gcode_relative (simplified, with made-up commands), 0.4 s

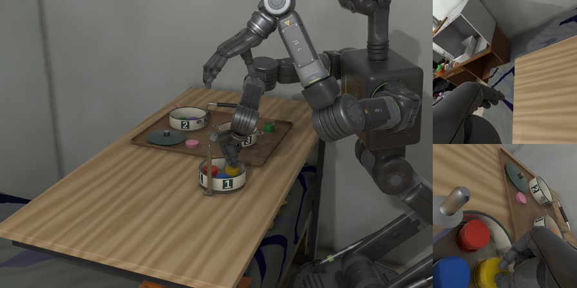R 482 33 57, -19 -8 -98, 43 -90 -1, 0, tips 14 37 124, 16 57 125, 7 44 74, -10 40 66, -21 39 59. L 522 319 424, 0 0 -100, -100 0 0, 96, tips 15 12 123, 21 -106 124, 4 -106 125, -13 -107 122, -28 -104 102. Base. Camera 673 1602 832, -8 -91 -41, -100 9 1

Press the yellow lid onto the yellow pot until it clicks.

T1 G91 G1 X2.2 Y-0.3 Z42.9 A0.0 B0.0 C0.0 S38.0
T1 M100 (thumb) -1.0 -27.8 0.5
T1 M100 (index) -1.5 26.5 0.8
T1 M100 (middle) 0.0 0.1 1.4
T1 M100 (ring) 0.0 0.0 1.3
T1 M100 (little) -0.4 0.0 1.3
T2 G91 G1 X2.8 Y0.0 Z-1.3
